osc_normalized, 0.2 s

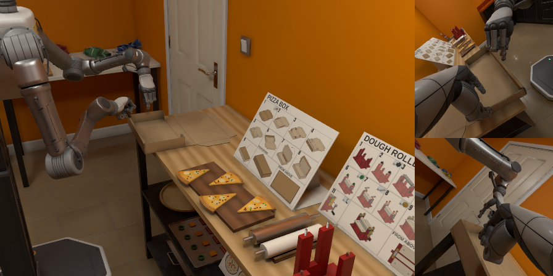R 466 90 89, 49 28 -83, 55 63 54, 0, tips 22 48 87, 19 52 134, 7 47 80, -11 43 71. L 575 182 91, 0 3 -100, 0 100 3, 22, tips 14 -24 134, 16 -77 136, 7 -47 80, -11 -44 71. Base. Camera 83 -1601 810, 38 81 -44, 91 -42 0

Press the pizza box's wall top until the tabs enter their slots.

[0.038, 0.009, -0.048, 0.000, 0.001, -0.007, 1.00, 0.000, 0.000, 0.000, 0.000, 0.000, 0.000, 0.000, 0.000, 0.000, 0.000, 0.000, 0.000, 0.010, 0.006, -0.181, -0.003, -0.005, -0.007, 0.66, 0.004, -0.021, -0.002, 0.001, 0.027, -0.003, 0.000, 0.000, 0.000, 0.000, 0.000, 0.000, 0.000, 0.000, 0.000]
